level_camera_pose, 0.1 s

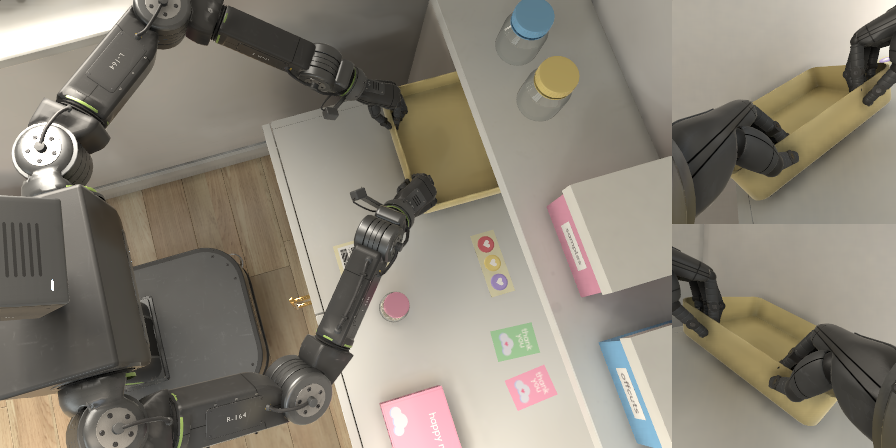R 155 1152 353, 2 87 50, 83 -29 47, 0, tips 14 30 104, 16 42 105, 4 40 103, -11 38 102, -23 40 92. L 119 1153 474, 30 90 -31, -95 30 -6, 0, tips 14 -32 104, 19 -43 106, 3 -41 103, -10 -39 103, -23 -41 92. Camera 1203, 0 97 22, 100 0 0
R539788338502587550583471547000t500500500i500500500m500500500r500500500l500500500 L530788368530590469405530494000t500500500i500500500m500500500r500500500l500500500

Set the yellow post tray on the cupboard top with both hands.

R543790339503586550583470547000t500519493i500488495m500501500 L534790370531590469405530494000t501483493i497515493m500502499r500499500
